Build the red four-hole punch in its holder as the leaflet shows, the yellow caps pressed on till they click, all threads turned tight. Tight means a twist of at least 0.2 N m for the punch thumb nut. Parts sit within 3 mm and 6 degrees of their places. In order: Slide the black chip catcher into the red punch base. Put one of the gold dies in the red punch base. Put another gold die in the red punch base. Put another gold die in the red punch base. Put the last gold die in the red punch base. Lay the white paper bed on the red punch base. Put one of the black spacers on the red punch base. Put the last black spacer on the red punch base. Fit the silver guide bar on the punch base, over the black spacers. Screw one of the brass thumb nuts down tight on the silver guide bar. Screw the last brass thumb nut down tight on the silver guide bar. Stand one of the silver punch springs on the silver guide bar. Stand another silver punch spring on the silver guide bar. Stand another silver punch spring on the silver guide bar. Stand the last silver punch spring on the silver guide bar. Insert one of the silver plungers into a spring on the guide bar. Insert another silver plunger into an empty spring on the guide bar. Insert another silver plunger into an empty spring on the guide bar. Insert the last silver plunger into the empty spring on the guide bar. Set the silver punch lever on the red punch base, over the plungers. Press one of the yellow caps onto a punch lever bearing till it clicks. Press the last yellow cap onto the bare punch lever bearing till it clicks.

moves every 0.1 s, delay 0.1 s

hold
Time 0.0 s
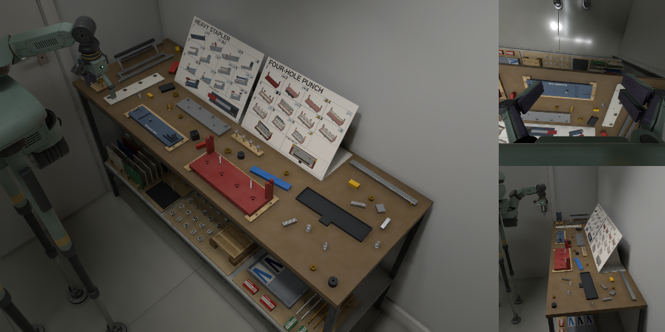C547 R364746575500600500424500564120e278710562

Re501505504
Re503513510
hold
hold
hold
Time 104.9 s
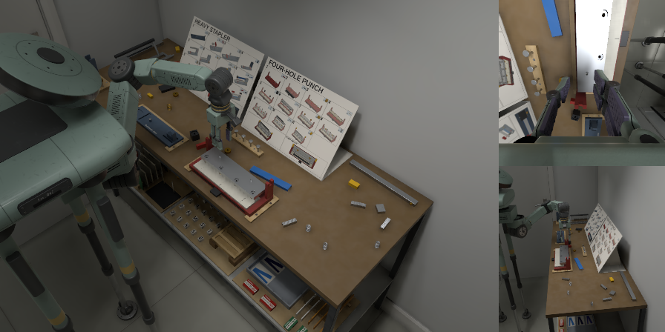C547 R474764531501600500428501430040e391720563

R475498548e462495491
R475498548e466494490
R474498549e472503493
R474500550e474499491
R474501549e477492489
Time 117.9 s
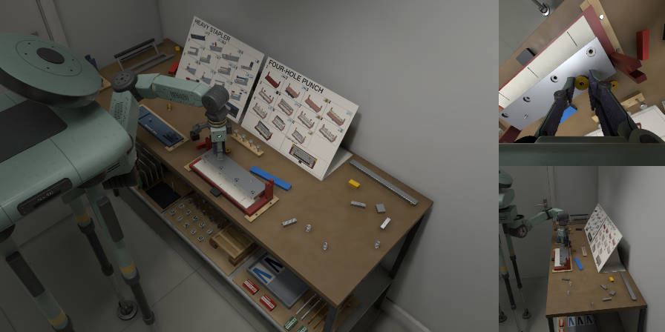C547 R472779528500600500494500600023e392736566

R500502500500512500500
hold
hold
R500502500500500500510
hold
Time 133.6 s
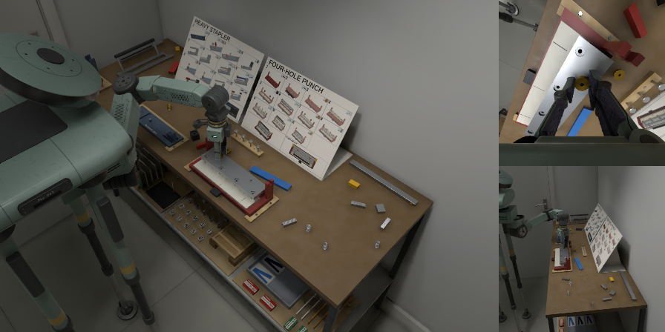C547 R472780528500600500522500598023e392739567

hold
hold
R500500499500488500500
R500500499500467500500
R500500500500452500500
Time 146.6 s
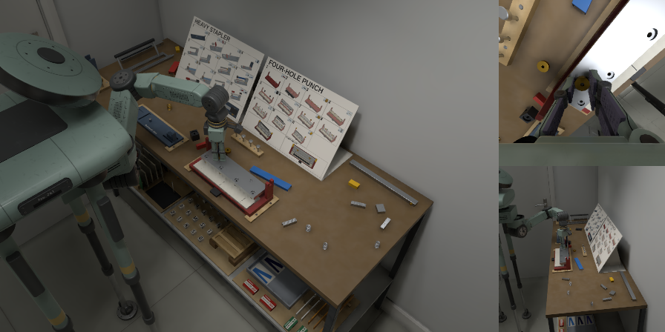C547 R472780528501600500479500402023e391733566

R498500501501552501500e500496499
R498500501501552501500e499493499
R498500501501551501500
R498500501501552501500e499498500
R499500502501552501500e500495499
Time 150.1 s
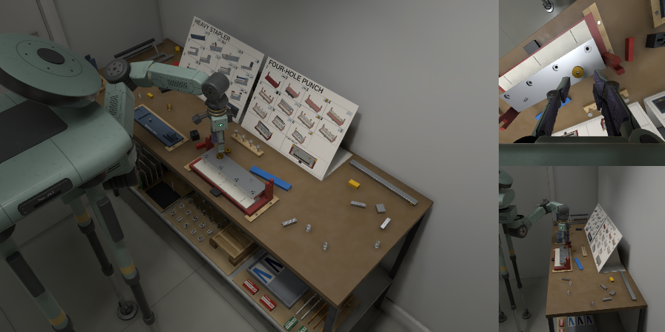C547 R473769531500600500471500596040e389721563

R501497504500481500500
R502496504500481500500
R502496504500481500500e500499500
R501496504500481500500
R501497504500481499500
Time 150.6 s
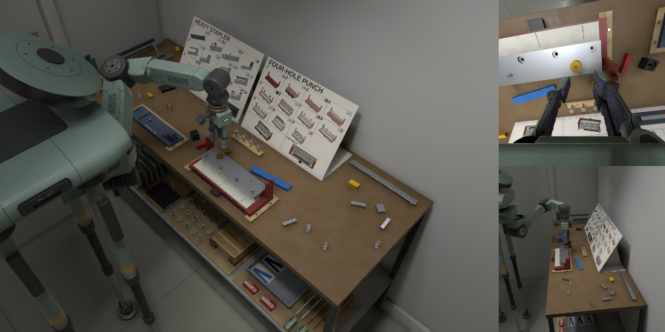C547 R473767533500600500439500579040e389718562

R501496504500481499500
R501496504500481500500
R502497505500481500500
R502497505500482500500
R501496504500482500500
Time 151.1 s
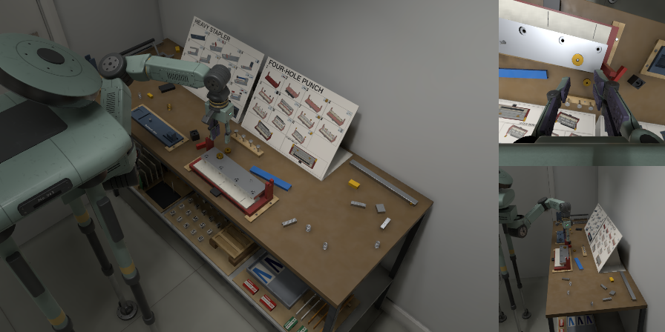C547 R474765535500600500414500552040e388714560

R501496504500481500500e499495498
R501497504500481500500e500497499
R501497504500481500500e500497499
R501498504500481500500e501504502
R501499504500481500500e502509504
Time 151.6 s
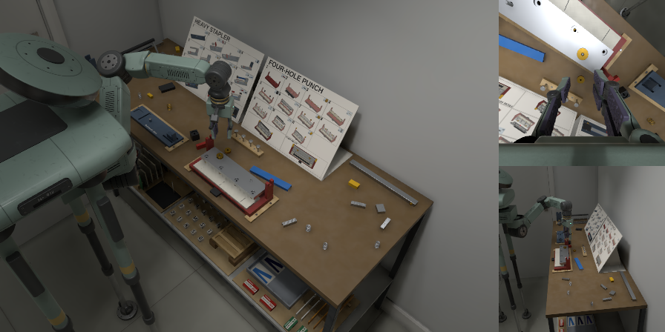C547 R475763537500600500402500518040e387711559

R502500504500481500500e501503502
R501501504500481500500
R501502503500481500500
R501503503500482500500e500501500
R501504504500481500500e502510504
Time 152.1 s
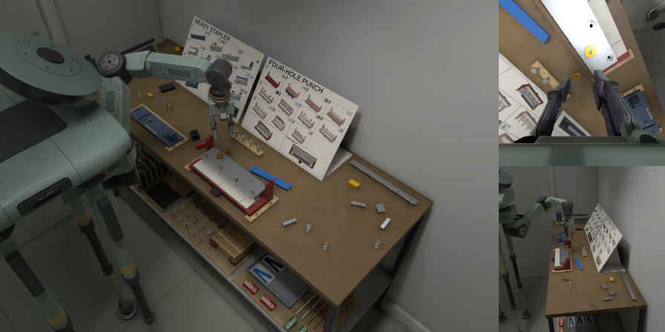C547 R475763540500600500402500482040e388711559

R501505504500481500500e501508503
R501505503500481500500e499500500
R501504503500481500500
R501504503500481500500
R501504504501481500500e501509504
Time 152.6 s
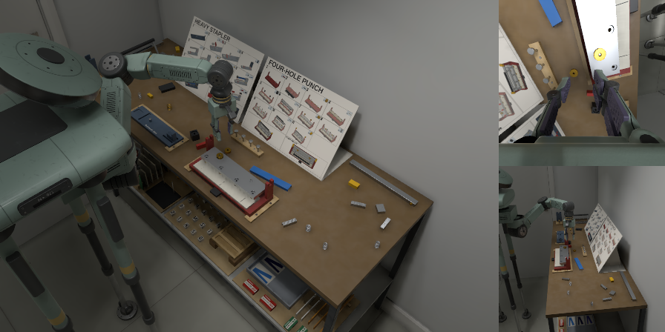C547 R476766541500600500415500448040e388713560

R501504504501481500500e501514506
R501505503500481500500e500505502
R501505503500481500500e499495498
R501504503500481500500
R501504504500482500500
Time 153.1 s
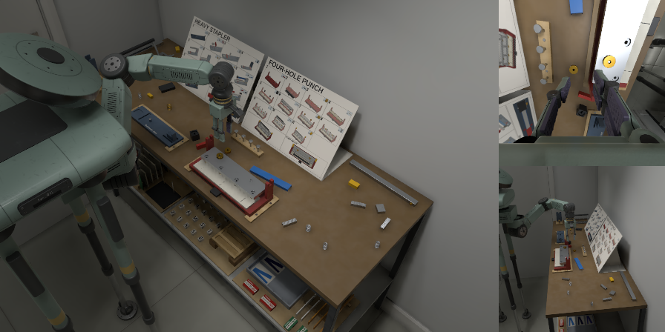C547 R476768543500600500439500421040e388715561

R501505504500482499500e499503501
R501505503500481499500e501512504
R501505503500481500500e501508503
R501504503500481500500e501500500
R501504503500481500500
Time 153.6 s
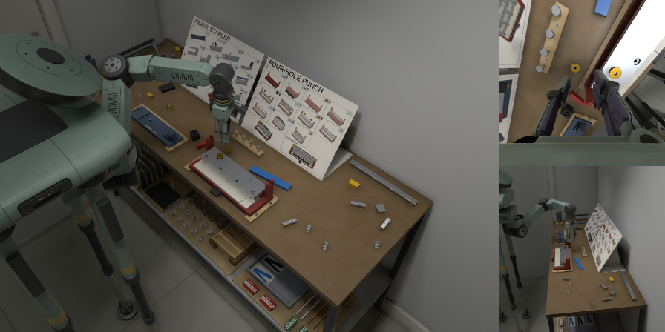C547 R477771545500600500471500404040e388716561

R501504503500481500500
R501504504500481500500
R501505503500482500500e500499500
R501505503500481500500e501511504
R501504503500481500500e501511504
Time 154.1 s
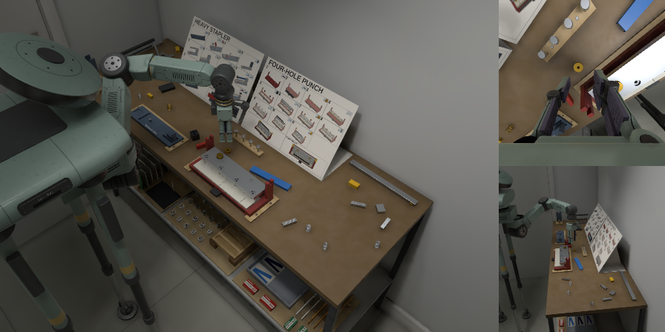C547 R477773547500600500507500400040e388715561

R501504503500481500500e501503501
R501505503500481500500e500497499
R501512503501483500500
R501525503501486500500
R501533502500491500500
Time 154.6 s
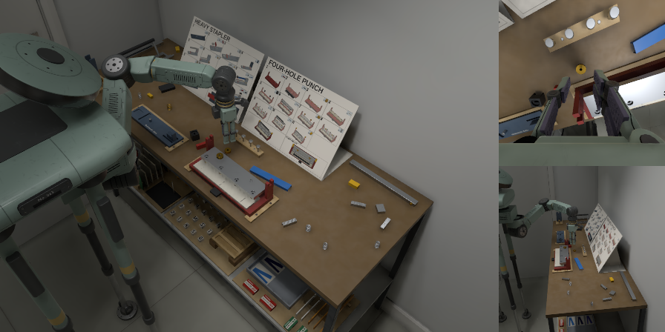C547 R478777549500600500541500409040e389717561

R500531500
R500521500500499499500
R500509500
R499502500500500500500
hold
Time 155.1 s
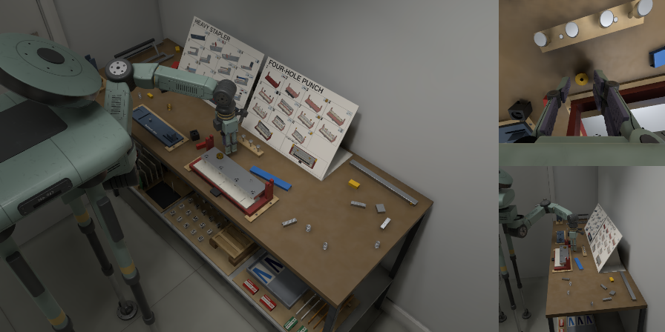C547 R478790549500600500549500413040e389721563

hold
R500505500
R500509500
R500511500
R500509500
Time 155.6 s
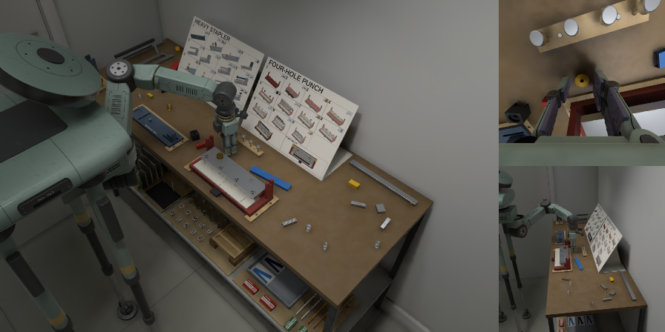C547 R478792549500600500549500413040e389722563

hold
R500501500
R500500500500500500460
hold
hold
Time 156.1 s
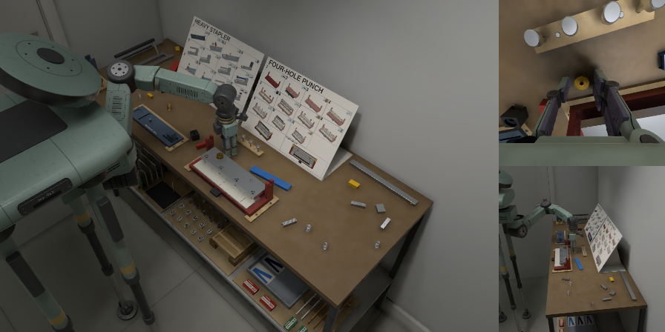C547 R478794549500600500549500413039e389723564

hold
hold
hold
hold
hold
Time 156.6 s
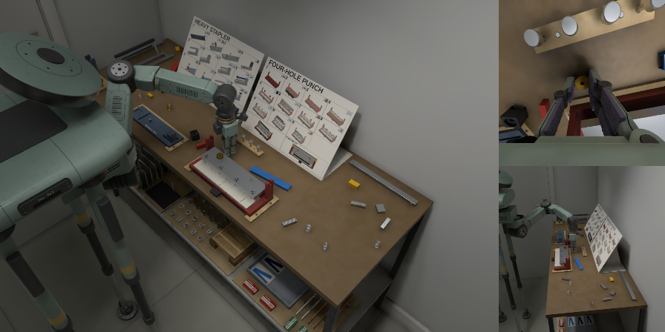C547 R478794549500600500549500413023e389723564

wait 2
R500488500
R500473500
R501460498500499500500
R502455495500496500500e501483495
R505464488500490500500e507492498
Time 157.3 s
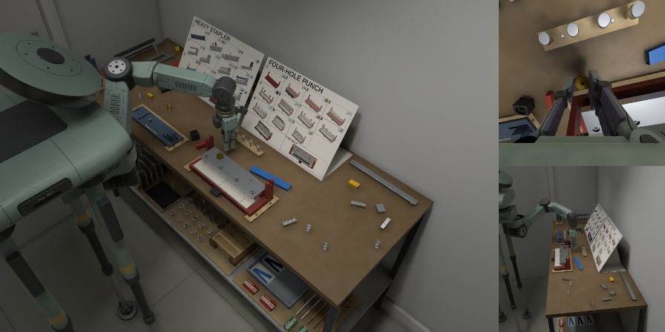C547 R478784549500600500549500413023e389719562

R508480481500485500500e513500501
R510492478500482500500e516498500
R510496477499481500500e515492498
R510498478499482500500e516498500
R510498478500482500500e517506503
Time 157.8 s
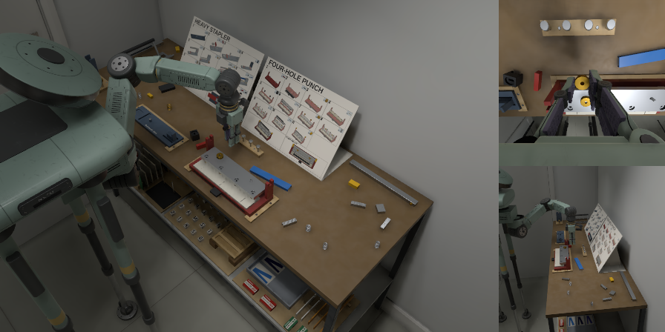C547 R482773539500600500571500430023e395715561

R509499478500482500500e516502501
R509498478500482500500e516493497
R510498478499482500500e517497498
R510498478499482500500e519504500
R510498478500482500500e519502499
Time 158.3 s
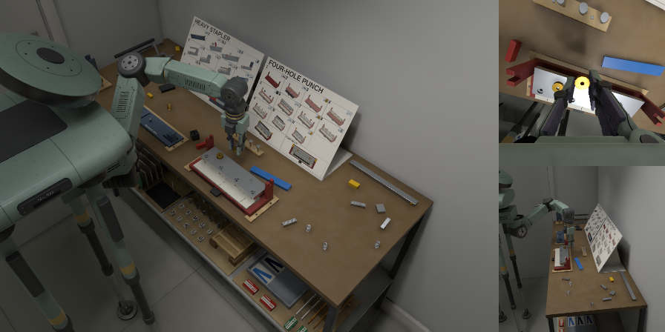C547 R488772527500600500591500458023e404714561

R509498478500482500500e517495496
R509498478500482499500e518499497
R510498478499482499500e519505499
R510499478499482500500e520500496
R509498478500481500500e519494493
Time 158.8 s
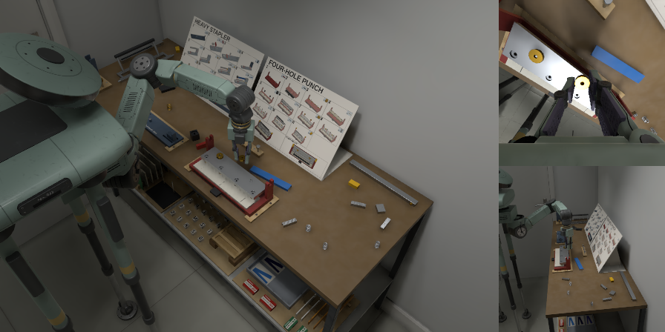C547 R493771515501600500600499492023e414715560

R509498478500482500500e520498494
R510498478500482500500e522504496
R510499479500482500500e521501494
R508501480499483500500
R505509487499489499500
